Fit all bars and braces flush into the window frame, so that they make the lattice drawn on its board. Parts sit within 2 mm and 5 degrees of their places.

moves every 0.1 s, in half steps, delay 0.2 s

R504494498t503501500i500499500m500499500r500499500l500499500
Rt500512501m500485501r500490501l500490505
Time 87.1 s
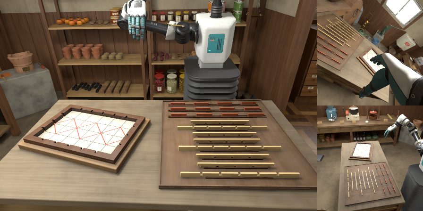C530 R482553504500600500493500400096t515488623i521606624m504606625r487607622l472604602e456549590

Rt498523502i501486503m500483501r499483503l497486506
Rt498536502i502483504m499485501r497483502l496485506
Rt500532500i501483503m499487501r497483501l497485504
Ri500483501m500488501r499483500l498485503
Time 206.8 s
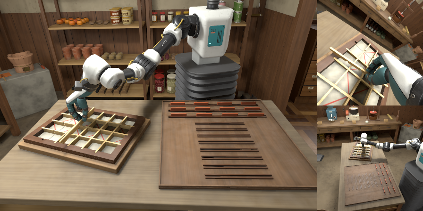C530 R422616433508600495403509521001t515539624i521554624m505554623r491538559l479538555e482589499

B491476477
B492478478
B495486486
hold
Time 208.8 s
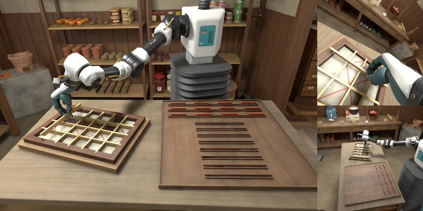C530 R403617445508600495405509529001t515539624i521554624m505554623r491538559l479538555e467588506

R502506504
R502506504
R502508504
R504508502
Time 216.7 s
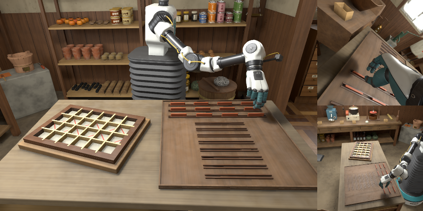C530 R599616450500600500494500400016t515532625i521563625m504562625r491538559l479538555e546595528

R498496504
R502508504
R508522506500498500500
R510538507
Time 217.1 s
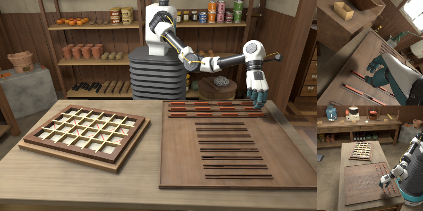C530 R599616450500600500494500400016t515532625i521563625m504562625r491538559l479538555e546596528

R510544507
R506540506
R500528504
R498512502
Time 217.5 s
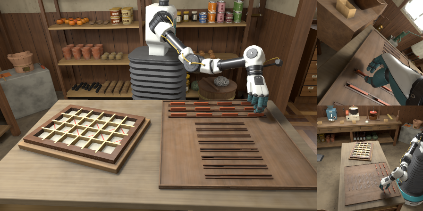C530 R601623451500600501495501400016t515532625i521563625m504562625r491538559l479538555e546597530

R498502502
hold
R498496504
hold
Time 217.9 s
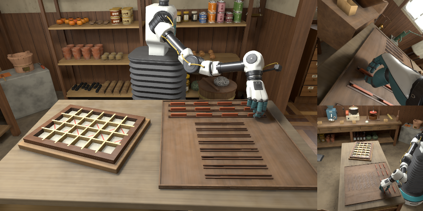C530 R601627451500600500495500400016t515532625i521563625m504562625r491538559l479538555e546599531

Rt500507499i500497500m500496499
hold
Rt500507499i500497500m500496499
Rt501507499i500497500m500496499
Ri500496499m500496499
Rt500506499i500496499m500496499
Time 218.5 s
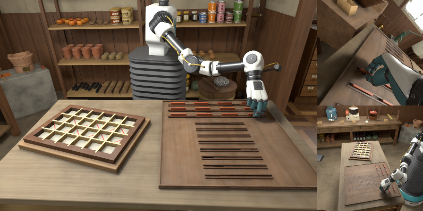C530 R601627451500600500495500400006t515538624i521560625m504558624r491538559l479538555e546599531

Rt500508499i500495499m500496499
Rt500508498i500496499m500495499
Rt501511497i500496499m500495498
Rt500510496i499494498m500494497
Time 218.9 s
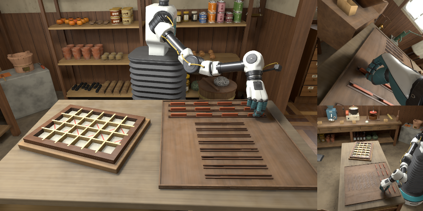C530 R601627451500600500495500400002t515540624i521557625m504557624r491538559l479538555e546599531

Rt500509497
hold
hold
R498476502
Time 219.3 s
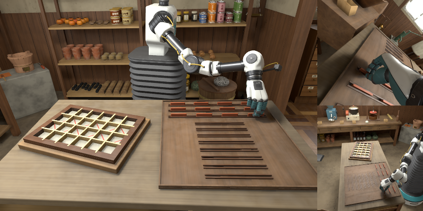C530 R601627451500600500495500400001t515540624i521556625m504556624r491538559l479538555e546599531

R496456502
R480436493496506494500
R461436486495514490500
R443454479495522486500
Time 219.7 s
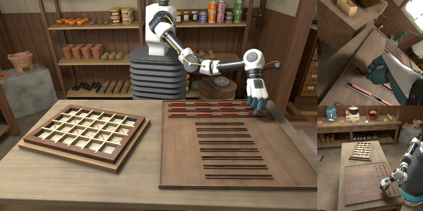C530 R601624451500600500495500400001t515540625i521556625m503555624r491538559l479538555e546598530

R439478477495524484500
R449494479495520486500
R463498486497516490500
R480496495
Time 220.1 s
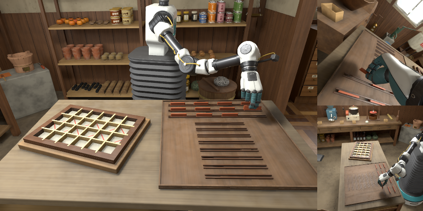C530 R592615447508600497483498401001t515540625i521556625m503555624r491538559l479538555e538598525

hold
R496496502
hold
hold
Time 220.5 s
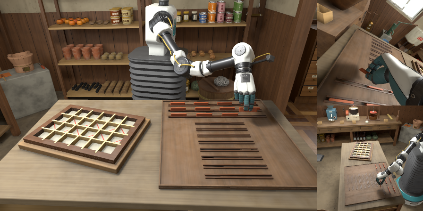C530 R588616445512599494476497403001t515540625i521556625m503555624r491538559l479538555e533599523

R498496502498500500500 B500499498
B499498490
B497495479
B494493467
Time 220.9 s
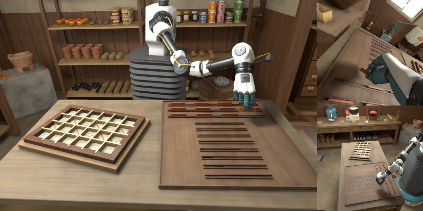C530 R587616444512599494476497403001t515540625i521556625m503555624r491538559l479538555e532600523

B493490456
B491488446
R498494504 B490486438
B488485431
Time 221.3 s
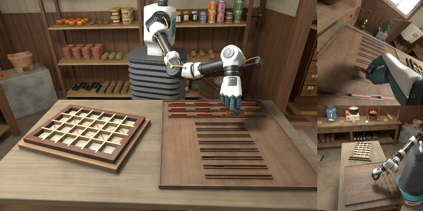C530 R568616436511599493468497405001t515540625i521556625m503555624r491538559l479538555e520600519

B488484425
B487483421
B486482418
B486482416
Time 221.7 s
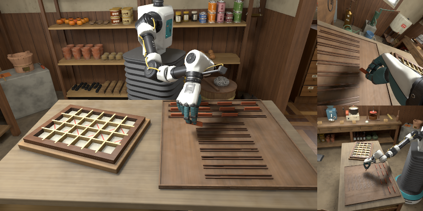C530 R523616423510599491450497413001t515540625i521556625m503555624r491538559l479538555e491600514

B486482418
B487483420
B487484425
B489485431
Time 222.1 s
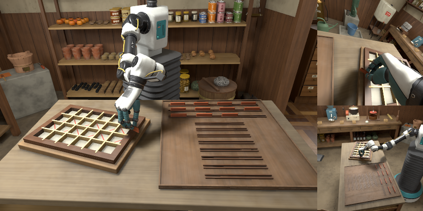C530 R466616419507599489431497428001t515540625i521556625m503555624r491538559l479538555e456600515

B490486438
B491488446
B493490455
B495493467
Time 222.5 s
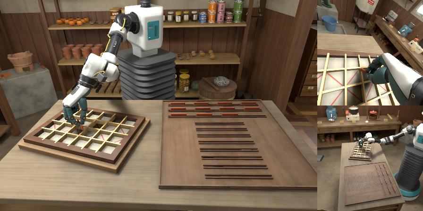C530 R417615427505599487418497443001t515540625i521556625m503555624r491538559l479538555e428600523

B497495478
B498498490
hold
hold
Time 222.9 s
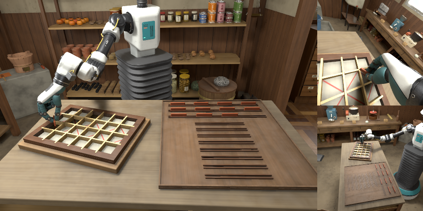C530 R393616435504599487412497452001t515540625i521556625m503555624r491538559l479538555e414600529

hold
hold
hold
hold
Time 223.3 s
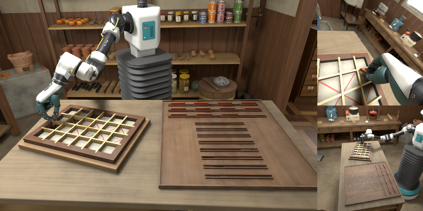C530 R393616435503599487412497452001t515540625i521556625m503555624r491538559l479538555e413600529

R500498502498500498500
R500500500
R498502500498500496500
R498502500498498498500
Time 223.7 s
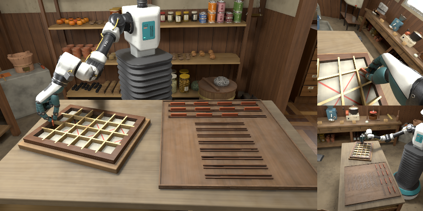C530 R392616435504599487412497452001t515540625i521556625m503555624r491538559l479538555e413600529

R500502502
R502504502498500500500
R502506504496500498500
R500508504496500498500
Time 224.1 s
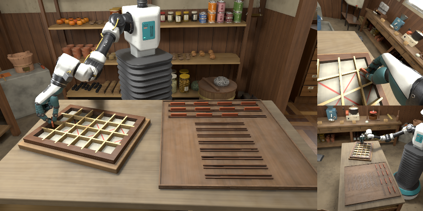C530 R392617435505599486413498452001t515540625i521556625m503555624r491538559l479538555e412600530

R498504508496500498500
R500500508
R498498508500500500500
R498498508504500502500
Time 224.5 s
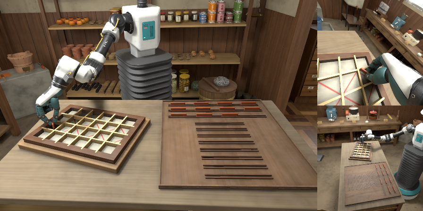C530 R392619435507598484412498452001t515540625i521556625m503555624r491538559l479538555e410601531

R500500504512500507500
R502502500518500509500
R504506498518500509500
R504506498516500507500
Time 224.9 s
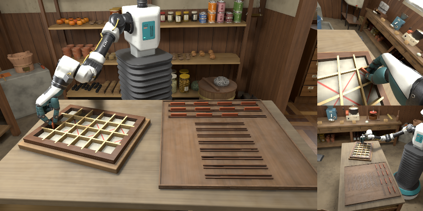C530 R391619436505599486412498452000t516540625i521556625m504555624r491538559l479538555e411601531

R504508498510500505500
R502506500506500504500
R502506502502500502500
R502504502
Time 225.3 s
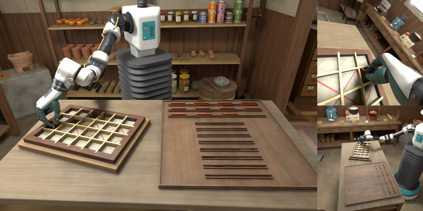C530 R392621435501600497412499452001t516540625i521556625m504555624r491538559l479538555e418598526

hold
hold
hold
Rt502496500i500503500m500503500
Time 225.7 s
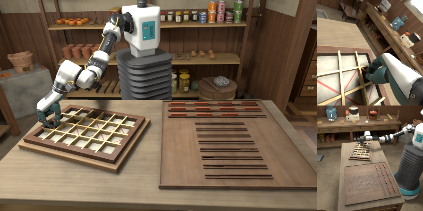C530 R392623435500600498412499452001t515540625i521556625m504555624r491538559l479538555e419598526

Rt503497499i499503500
Rt504497499i499503500m501503500
Rt501495500i500503500m501503500
Rt498494501m500503500
Rt497496501i501501500m499503500
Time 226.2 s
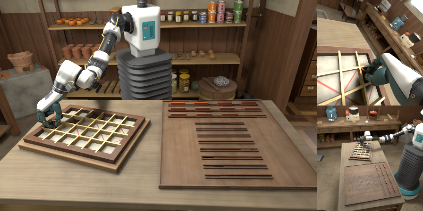C530 R392623435500600498412499452006t518537624i520559625m504557623r491538559l479538555e419598526

Rm499504500
Ri500499500m498504501
Rm498504502
hold
Rm500502502
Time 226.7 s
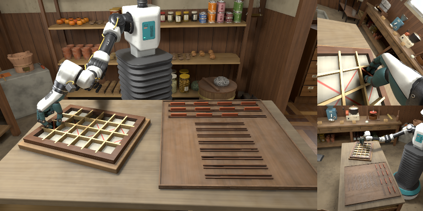C530 R392623435500600498412499452013t516532625i521560625m503560622r491538559l479538555e419598526

Rm501501501
Rm501501501
R500488504m501501501
R502472504
R512458501
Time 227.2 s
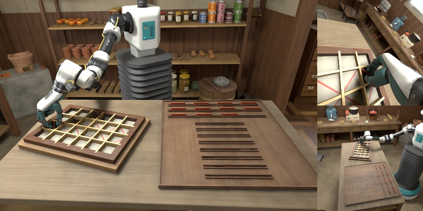C530 R392623435500600498412499452013t516532625i521560625m504559623r491538559l479538555e419598526

R534458498502502500500
R548470497504504500500t499500500m500499501
R550484497504506500500
R534492500
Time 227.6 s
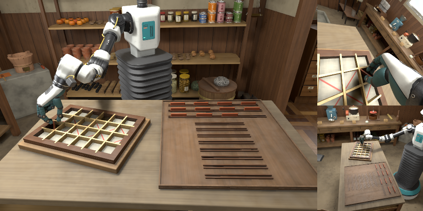C530 R395617435500600499412499453014t516532625i521560625m504561624r491538559l479538555e421596524

R518496501
hold
hold
hold
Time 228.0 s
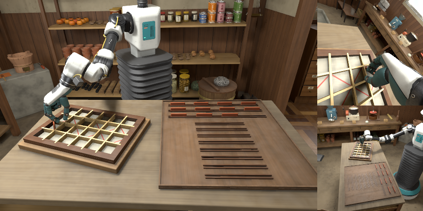C530 R401616434500600500411500455013t515532625i521560625m504560625r491538559l479538555e427594522

R502496504
hold
B500500502
B500500508
B500500518
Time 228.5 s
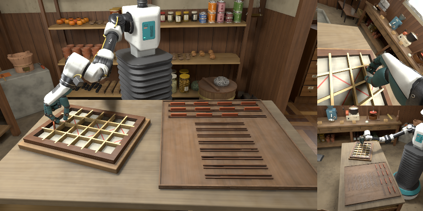C530 R401616434500600500411500455013t515532625i521560625m504560625r491538559l479538555e427594522

B500500528
B500500538
B500500546
B500500555
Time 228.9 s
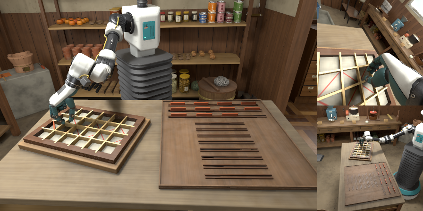C530 R410616431500600500413500450013t515532625i521560625m504560625r491538559l479538555e432594520

B500500561
B500500568
B500500574
B500500579
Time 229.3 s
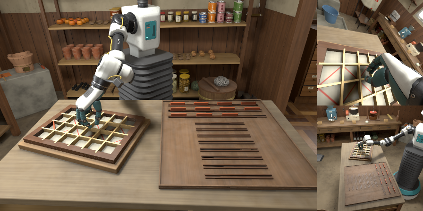C530 R439616423500600500422500438013t515532625i521560625m504560625r491538559l479538555e448594514

B500500583
B500500584
B500499585
B500499585
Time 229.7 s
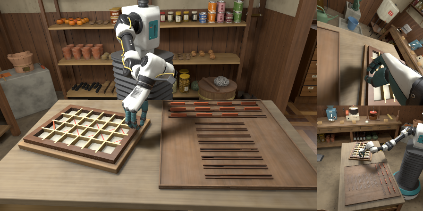C530 R485616420500600500437500422013t515532625i521560625m504560625r491538559l479538555e473594511

B500500584
B501500582
B501500578
B500500574
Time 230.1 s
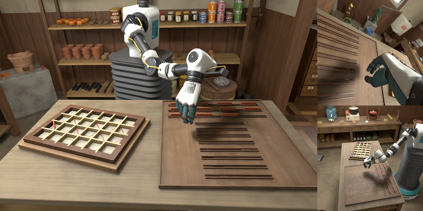C530 R533616427500600500458500409013t515532625i521560625m504560625r491538559l479538555e499594513

B500500567
B500500561
B500500553
B500500545
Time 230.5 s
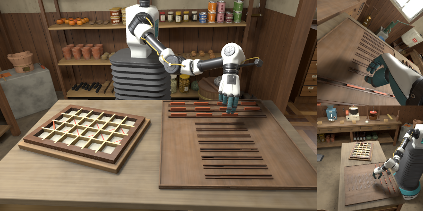C530 R574616444500600500478500402013t515532625i521560625m504560625r491538559l479538555e522594521

B500500536
B500500526
B500500517
hold
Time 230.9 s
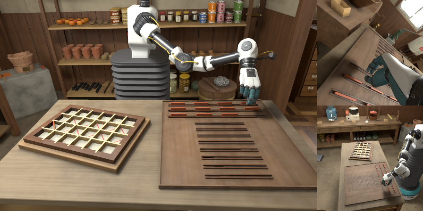C530 R596616459500600500492500400013t515532625i521560625m504560625r491538559l479538555e535594528

hold
hold
hold
hold
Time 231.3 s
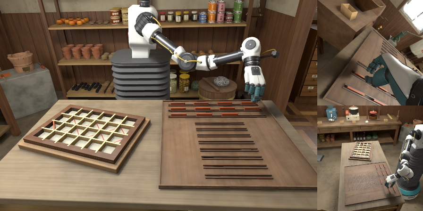C530 R601616463500600500495500400013t515532625i521560625m504560625r491538559l479538555e538594529

R500508504
R502522506
R502540508500498500500
R502544508
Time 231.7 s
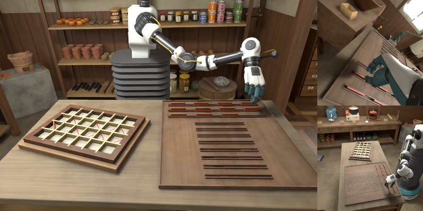C530 R601617463500600500495500400013t515532625i521560625m504560625r491538559l479538555e538594529

R500540506
R498528504
R496514502
hold
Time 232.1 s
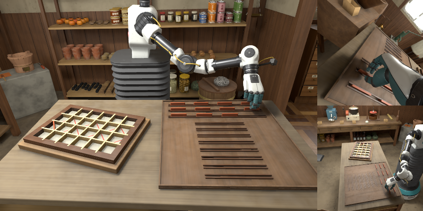C530 R602626463500600500495500400013t515532625i521560625m504560625r491538559l479538555e537598531

hold
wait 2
Rt500509499i501497500m500496499
Rm500495498
Rt501509499i500497500m500495498
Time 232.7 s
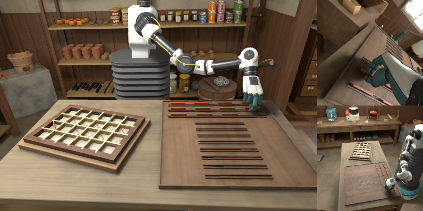C530 R602627463500600500495500400013t515532625i521560625m504560625r491538559l479538555e536599531

Rt501506499i500496499m500495498
Rt501509497i499495498m500495497
Rt501510497i500495498m500494497
Rt501512496i499495498m501494497
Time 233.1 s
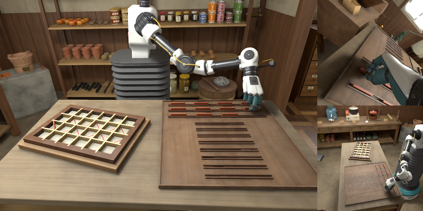C530 R602627463500600500496500400002t515539625i521557625m504556624r491538559l479538555e536599531

Rt501513495i500496499
Rt501514495
Rt501515494
hold
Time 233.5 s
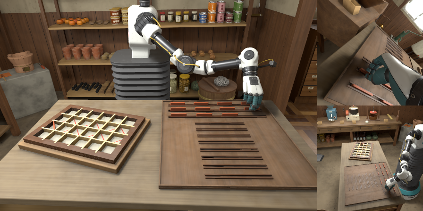C530 R602627463500600500496500400001t515540624i521556624m504555624r491538559l479538555e536599531

hold
R498480502
R498464502
R490442497500502498500
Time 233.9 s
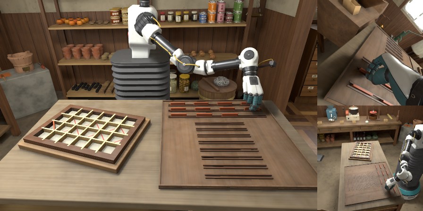C530 R602627463500600500496500400000t515540624i521556625m505556624r491538559l479538555e536599531

R479436489500504494500
R453448472501508490500
R434474458501512486500
R428490454501514486500
